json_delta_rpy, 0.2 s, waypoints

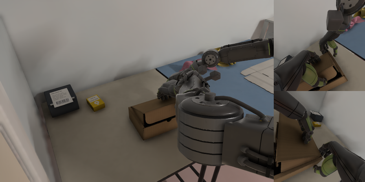R 658 -145 49, -2 25 -97, 93 36 7, 41, tips 15 19 124, 21 76 126, 4 75 125, -12 75 122, -28 77 110. L 606 -60 99, 9 -17 -98, -91 38 -15, 63, tips 14 -8 124, 21 -85 125, 4 -86 125, -12 -86 122, -28 -88 110. Base. Camera 273 494 616, 56 -59 -59, -74 -67 -3

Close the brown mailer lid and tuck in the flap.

{"right": {"position": {"x": -0.8, "y": 0.8, "z": -0.4}, "rotation": {"roll": 0.0, "pitch": 0.1, "yaw": 0.2}, "grip": 0.41, "thumb": {"thumb_x": 0.1, "thumb_y": -0.1, "thumb_z": 0.0}, "index": {"index_x": 0.4, "index_y": -3.7, "index_z": -0.3}, "middle": {"middle_x": 0.0, "middle_y": 0.1, "middle_z": 0.0}, "ring": {"ring_x": 0.0, "ring_y": 0.1, "ring_z": 0.0}, "little": {"little_x": -0.1, "little_y": 0.2, "little_z": 0.0}}, "left": {"position": {"x": -2.9, "y": 2.1, "z": -9.0}, "rotation": {"roll": -1.4, "pitch": -2.8, "yaw": 0.0}, "grip": 0.50, "thumb": {"thumb_x": 0.7, "thumb_y": -5.6, "thumb_z": 0.1}, "middle": {"middle_x": -0.1, "middle_y": 0.2, "middle_z": 0.1}, "ring": {"ring_x": -0.1, "ring_y": -0.7, "ring_z": -0.3}}, "base": {"forward": -0.1, "left": 0.0, "turn_left": 0.0}}
